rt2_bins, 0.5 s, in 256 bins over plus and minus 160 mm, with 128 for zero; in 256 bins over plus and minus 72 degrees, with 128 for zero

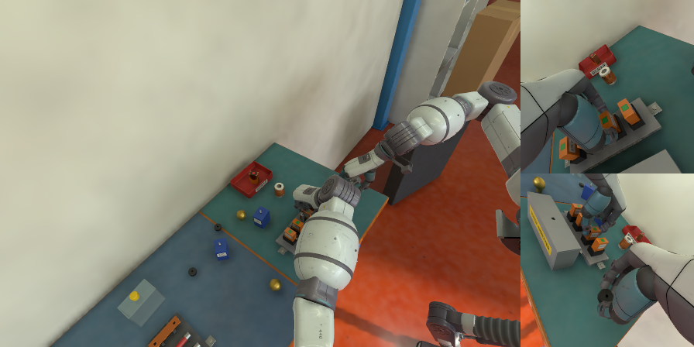R 594 -258 71, 0 0 -100, 94 34 0, 21, tips 21 36 153, 33 79 154, 8 77 154. L 721 -105 62, 0 0 -100, -95 30 0, 15, tips 23 -35 152, 23 -84 154, 9 -56 78. Base. Camera 555 453 923, 35 -57 -74, -90 -42 -10

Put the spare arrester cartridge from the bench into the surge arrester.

0 128 128 128 128 128 128 243 128 128 128 128 128 128 128 128 128 128 128 129 128 128 128 220 124 166 146 120 89 146 128 128 128 128 128 128
